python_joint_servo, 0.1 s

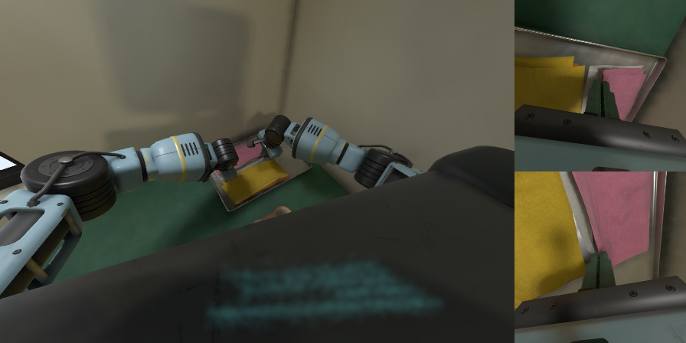R joints 64 30 -62 78 46 -69 -62, 590 -198 37, 36 9 -93, 90 23 37, 2. L joints 91 1 -111 69 -119 66 6, 542 -10 37, 37 8 -92, 89 23 38, 2. Torso joints 495. Base. Camera 114 -21 609, 56 -17 -81, -29 -96 0
right.servo_j([1.111, 0.524, -1.080, 1.368, 0.801, -1.205, -1.082])
right.gripper.move(0.002)
left.servo_j([1.586, 0.017, -1.936, 1.211, -2.085, 1.149, 0.110])
left.gripper.move(0.002)
torso.move(0.495)
base.move(0.000, 0.000, 0.000)

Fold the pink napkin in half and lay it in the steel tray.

right.gripper.move(0.022)
left.gripper.move(0.022)
